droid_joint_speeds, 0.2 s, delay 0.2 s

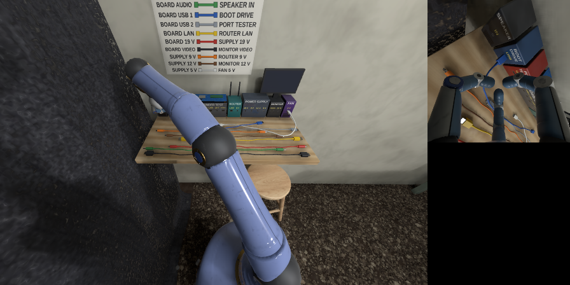R joints -39 37 8 45 -32 75 108, 610 358 92, 57 -4 -82, 38 -87 31, 16, tips 0 -16 132, 14 8 132, -14 8 133. Torso joints 261. Base. Head 0 44. Camera 22 151 440, 72 0 -69, 0 -100 0

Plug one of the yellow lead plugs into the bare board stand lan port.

[0.67, -0.36, 0.44, 0.49, 0.64, -0.09, -1.41, 0.88, 0.000, 0.000, 0.000, 0.000, 0.000, 0.000, 0.000, 0.000, 0.000, 0.000, 0.000, 0.000, 0.00, 0.00, 0.00]
